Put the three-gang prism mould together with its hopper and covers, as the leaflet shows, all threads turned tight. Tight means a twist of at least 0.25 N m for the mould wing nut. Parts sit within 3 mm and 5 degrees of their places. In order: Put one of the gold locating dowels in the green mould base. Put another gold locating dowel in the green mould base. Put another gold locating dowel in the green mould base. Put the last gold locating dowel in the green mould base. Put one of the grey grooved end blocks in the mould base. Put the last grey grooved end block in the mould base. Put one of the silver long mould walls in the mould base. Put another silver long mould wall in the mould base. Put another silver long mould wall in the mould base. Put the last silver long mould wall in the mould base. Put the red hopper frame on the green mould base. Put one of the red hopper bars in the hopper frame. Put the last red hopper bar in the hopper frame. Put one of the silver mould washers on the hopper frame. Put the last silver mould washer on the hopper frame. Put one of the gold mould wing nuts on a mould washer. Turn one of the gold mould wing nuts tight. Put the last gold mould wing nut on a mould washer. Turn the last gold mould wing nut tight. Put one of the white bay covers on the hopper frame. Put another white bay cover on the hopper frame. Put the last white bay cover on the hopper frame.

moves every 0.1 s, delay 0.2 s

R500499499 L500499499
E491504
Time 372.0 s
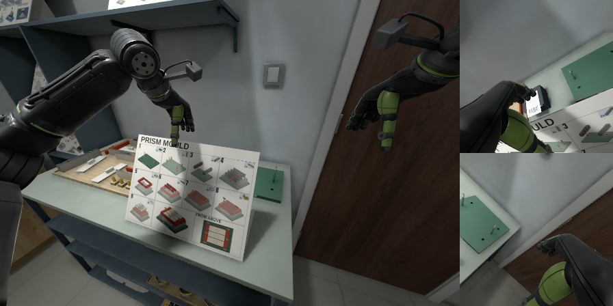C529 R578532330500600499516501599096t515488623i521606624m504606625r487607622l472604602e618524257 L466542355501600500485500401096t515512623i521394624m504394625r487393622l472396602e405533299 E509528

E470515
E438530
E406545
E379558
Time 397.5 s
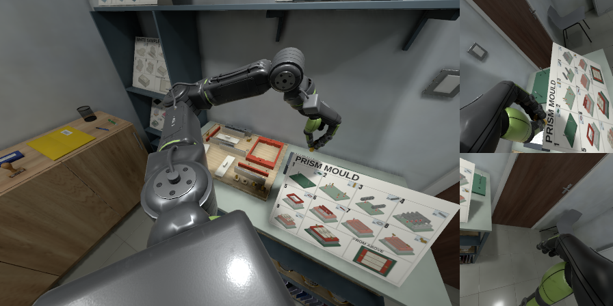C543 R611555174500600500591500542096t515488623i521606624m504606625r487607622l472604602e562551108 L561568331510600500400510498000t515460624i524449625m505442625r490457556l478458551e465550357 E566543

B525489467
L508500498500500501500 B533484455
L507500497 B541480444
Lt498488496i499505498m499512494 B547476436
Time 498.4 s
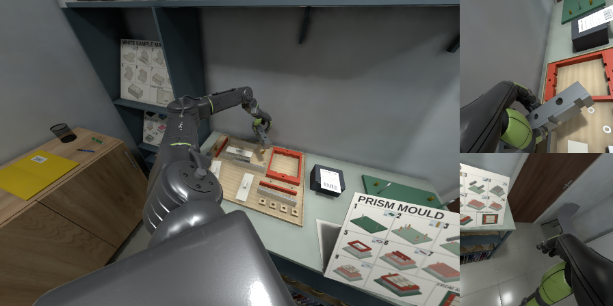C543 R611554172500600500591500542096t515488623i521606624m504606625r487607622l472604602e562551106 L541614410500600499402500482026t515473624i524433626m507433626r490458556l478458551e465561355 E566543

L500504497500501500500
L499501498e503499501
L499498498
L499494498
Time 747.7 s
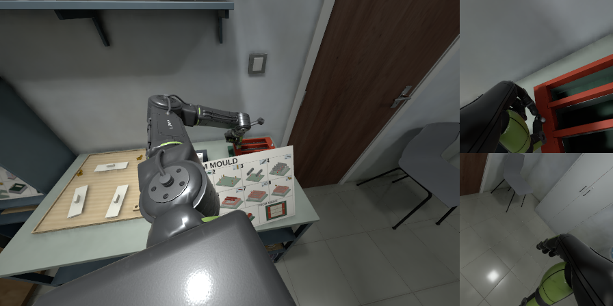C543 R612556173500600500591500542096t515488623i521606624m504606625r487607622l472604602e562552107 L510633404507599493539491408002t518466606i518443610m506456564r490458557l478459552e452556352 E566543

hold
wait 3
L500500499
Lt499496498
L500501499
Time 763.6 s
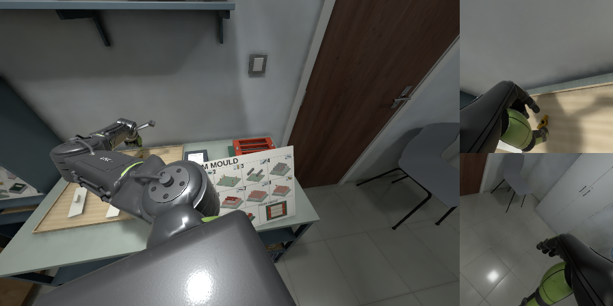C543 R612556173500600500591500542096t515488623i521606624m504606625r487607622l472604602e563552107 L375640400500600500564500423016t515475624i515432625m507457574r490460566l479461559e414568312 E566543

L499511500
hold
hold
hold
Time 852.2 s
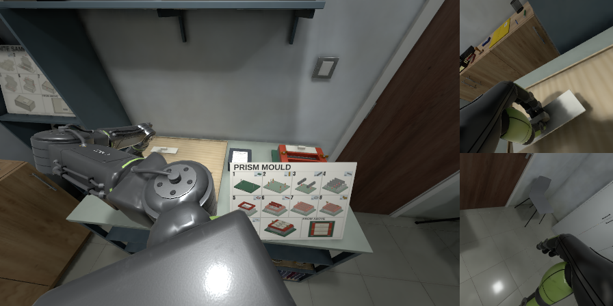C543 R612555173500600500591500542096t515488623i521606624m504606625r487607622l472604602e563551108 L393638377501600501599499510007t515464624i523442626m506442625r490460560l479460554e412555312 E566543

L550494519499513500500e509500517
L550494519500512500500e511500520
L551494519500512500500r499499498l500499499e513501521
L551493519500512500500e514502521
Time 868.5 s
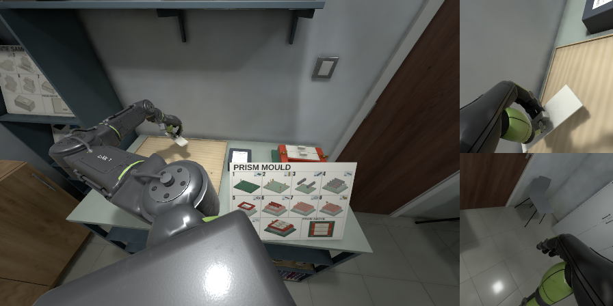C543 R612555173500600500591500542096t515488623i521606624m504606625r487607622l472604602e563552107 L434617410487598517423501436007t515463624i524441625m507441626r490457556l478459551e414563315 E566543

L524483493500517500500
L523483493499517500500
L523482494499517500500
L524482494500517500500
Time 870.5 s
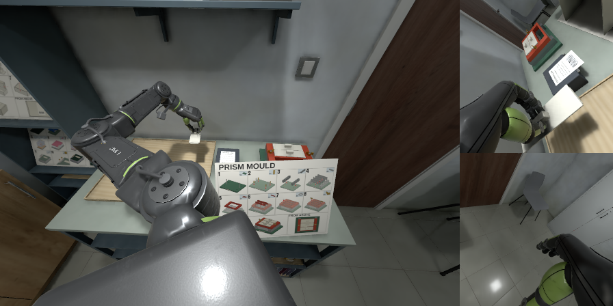C543 R613555173500600500591500542096t515488623i521606624m504606625r487607622l472604602e563551108 L460606403500598522400500497007t515463624i524441625m507441626r490457556l478459551e415562322 E566543

B547478455
B538482463
B526488473
B513494487
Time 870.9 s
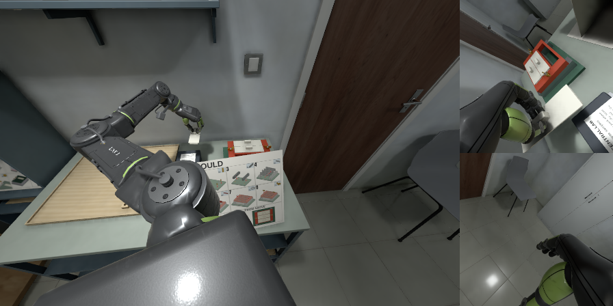C543 R611556173499600500591501542096t515488623i521606624m504606625r487607622l472604602e560552107 L458606403499598522400499497007t515463624i524441625m507441626r490457556l478459551e416562323 E566543

hold
hold
hold
hold
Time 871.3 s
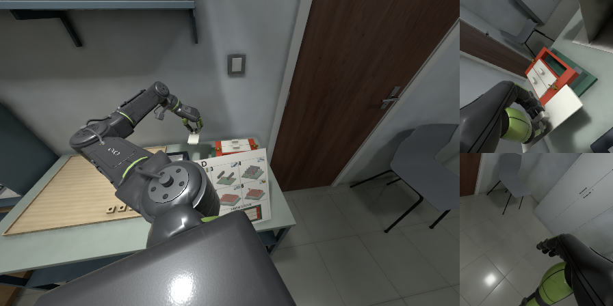C543 R611555173500600500591500542096t515488623i521606624m504606625r487607622l472604602e563552107 L458606403500598522400500497007t515463624i524441625m507441626r490457556l478459551e419562323 E566543

hold
hold
hold
hold
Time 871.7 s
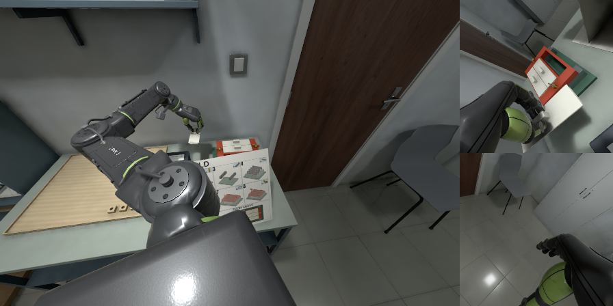C543 R612555173500600500591500542096t515488623i521606624m504606625r487607622l472604602e562551107 L458606403499598522400500497007t515463624i524441625m507441626r490457556l478459551e418562324 E566543

hold
L506499498500504500500
L513499496500509500500
L519500495500513500500
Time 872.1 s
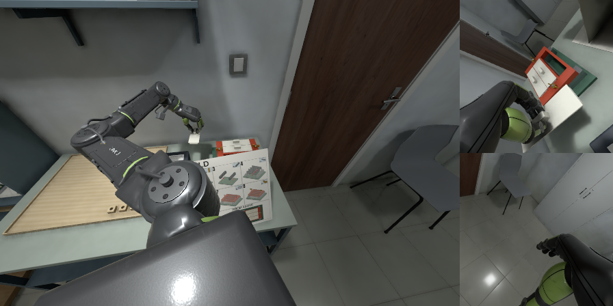C543 R612555173500600500591500542096t515488623i521606624m504606625r487607622l472604602e563552107 L459606403500598522400500499007t515463624i524441625m507441626r490457556l478459551e419562324 E566543

L522501494500516500500
L524501494500518500500
L524501494500519500500t500486495i498508497
L524501493500519500500
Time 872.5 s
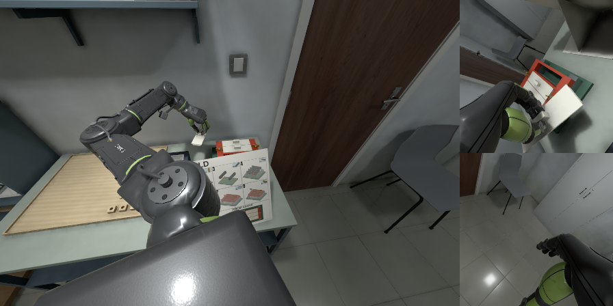C543 R612555173500600500591500542096t515488623i521606624m504606625r487607622l472604602e563552107 L468607400505598522403500522007t515463624i524441625m507441626r490457556l478459551e422562329 E566543

L524501493500518500500
L524501493499518500500
L524502493499518500500
L524503494500518500500
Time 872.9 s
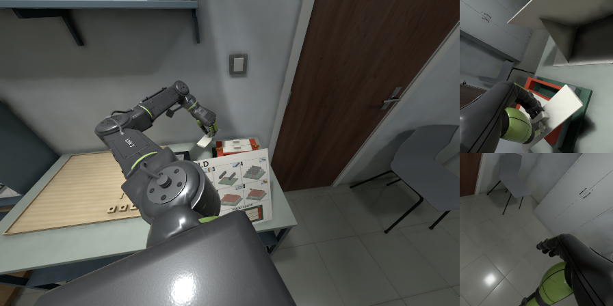C543 R612555173500600500591500542096t515488623i521606624m504606625r487607622l472604602e563552107 L479608398511598519413500549007t515463624i523441625m507441626r490457556l478459551e428561335 E566543

L524503494500518500500
L524503493500519500500
L524503493500519500500
L524504493500518500500
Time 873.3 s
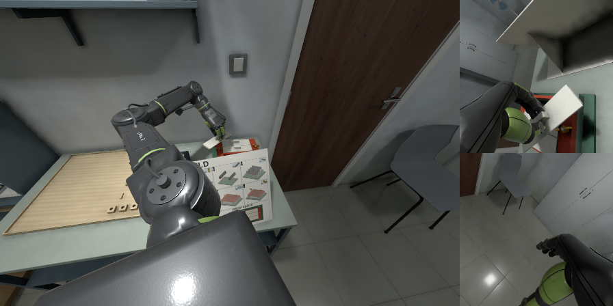C543 R612555173500600500591500542096t515488623i521606624m504606625r487607622l472604602e563552107 L489610395516598515430500572007t515463624i523441625m507441626r490457556l478459551e436559342 E566543

L523505494500518500500
L523506494500518500500
L524506493500518500500
L524507493500518500500
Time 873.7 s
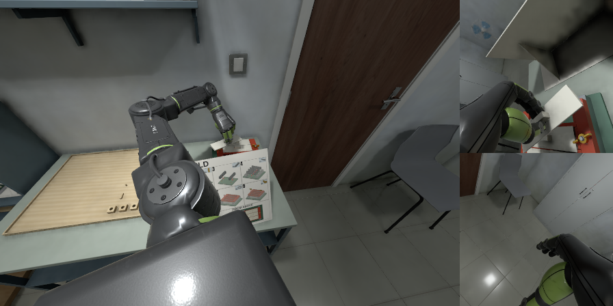C543 R612555173500600500591500542096t515488623i521606624m504606625r487607622l472604602e563552107 L499613392520597510453500588007t515463624i523441625m507441626r490457556l478459551e445557348 E566543

L523508493500518500500
L522512494500518500500
L520516494500516500500
L512519496500510500500
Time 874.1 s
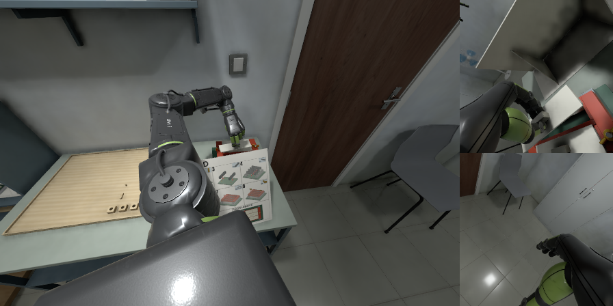C543 R612555173500600500591500542096t515488623i521606624m504606625r487607622l472604602e562552107 L510618389522597505479500598007t515463624i523441625m507441626r490457556l478459551e457554354 E566543

L504518498
L500510499
L499502499
hold
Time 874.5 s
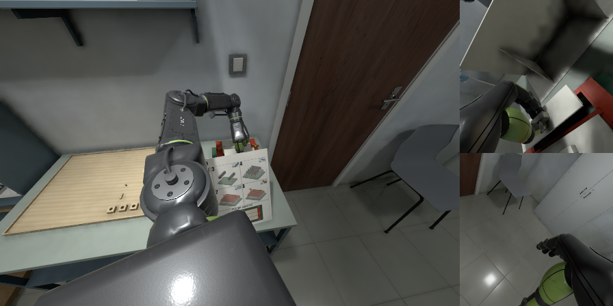C543 R611555173500600500591500542096t515488623i521606624m504606625r487607622l472604602e562551107 L513625388522598502488500599007t515463624i523441625m507441626r490457556l478459551e463554356 E566543

hold
hold
hold
L498505502504501498500
L495510504507502497500
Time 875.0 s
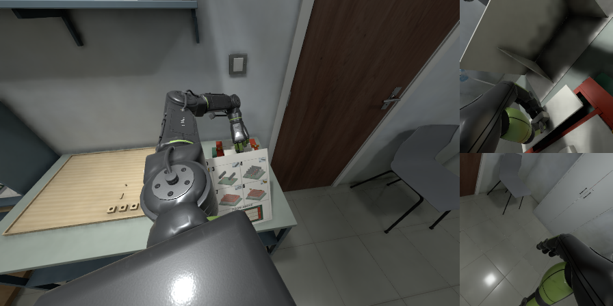C543 R611555173500600500591500542096t515488623i521606624m504606625r487607622l472604602e562552107 L513625389522597503488500599007t515463624i523441625m507441626r490457556l478459551e463554356 E566543

L495509502
L498506500
L500503499
L501500497
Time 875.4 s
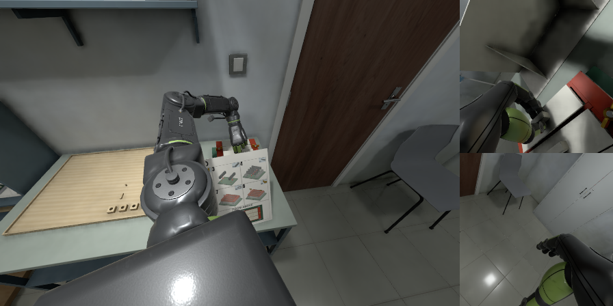C543 R612555173500600500591500542096t515488623i521606624m504606625r487607622l472604602e562552107 L512630390525597508489494599007t515463624i523441625m507441626r490457556l478459551e462555355 E566543

L501499496
L500498497500500499500
L499499500498500499500
L499500502495500499500
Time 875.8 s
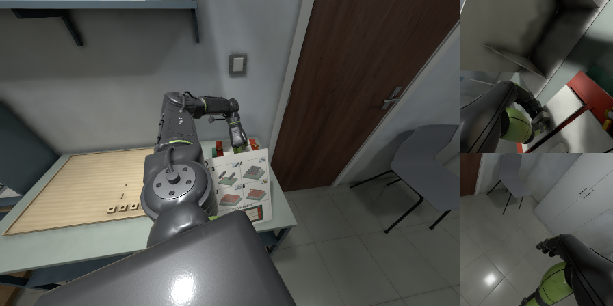C543 R611555173500600500591500542096t515488623i521606624m504606625r487607622l472604602e562552107 L512630389525596508489494599007t515463624i523441625m507441626r490457556l478459551e461555355 E566543

L500501503493500500500
L500502503493500500500
L500502501
L500502500
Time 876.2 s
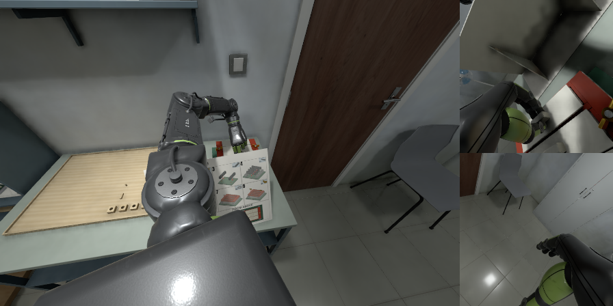C543 R611555173500600500591500542096t515488623i521606624m504606625r487607622l472604602e562551107 L512631390526597498489504599007t515463624i523441625m507441626r490457556l478459551e468556357 E566543

hold
L499499499
hold
hold
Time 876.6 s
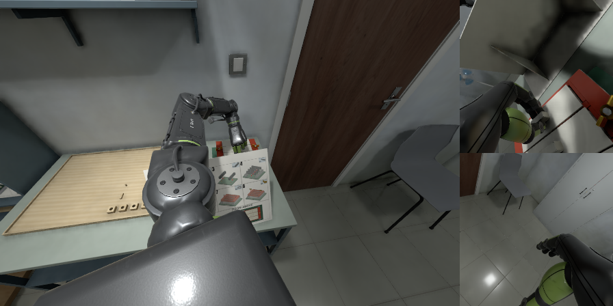C543 R611555173500600500591500542096t515488623i521606624m504606625r487607622l472604602e562552107 L512631390526597499489504599007t515463624i523441625m507441626r490457556l478459551e469557357 E566543

hold
L499499499500500499500t501490497i500505498m499506497
Lt500496499i500502499m500502499
Lt500501500i500499500m500499500
Lt500503500i499497500m500497500
Lt500505500i500495500m500495500
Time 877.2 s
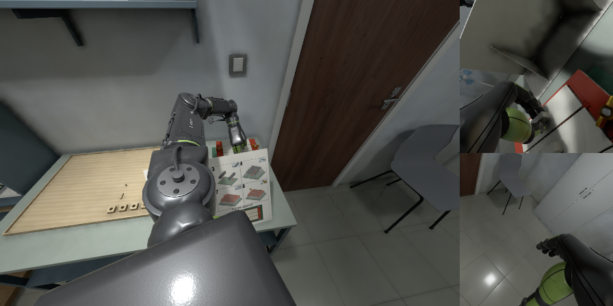C543 R611555173500600500591500542096t515488623i521606624m504606625r487607622l472604602e562552107 L512631390527596499489504599009t515464625i524441625m506441626r490457556l478459551e469557357 E566543

Lt500512499i500489500m500490499r500500503l500500503
Lt500510500i501493501m500492500r500501504l500501503
Lt500506500r500502507l501502506
Lt500501500m500499500l500501503
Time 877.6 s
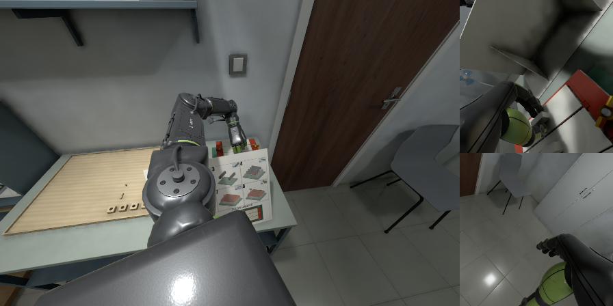C543 R611555173500600500591500542096t515488623i521606624m504606625r487607622l472604602e562552107 L512631390527596498489505599025t515473624i523432625m506433625r490458558l478459552e469557357 E566543

Lr500499503
L500498500r500500502l500500502
L500493500r500500502
L500488499r500501502
